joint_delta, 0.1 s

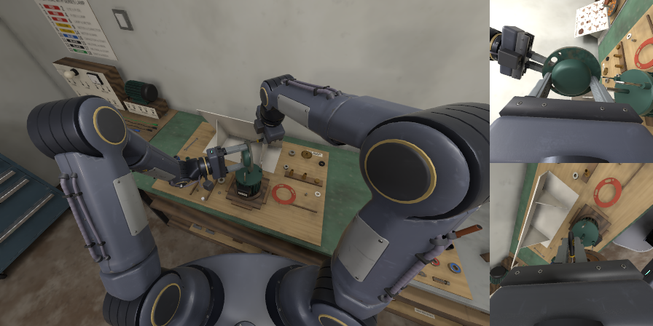R joints -55 29 -38 91 -6 55 93, 505 -69 350, 30 3 -95, -90 -32 -30, 11. L joints -12 38 -19 121 103 74 113, 459 6 307, 35 -94 -3, -8 0 -100, 75. Torso joints 564. Base. Head 0 52. Camera 48 2 791, 62 0 -78, 0 -100 0

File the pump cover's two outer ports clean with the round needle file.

R526495501500503493471489 L503498504498497498546490 B500500500
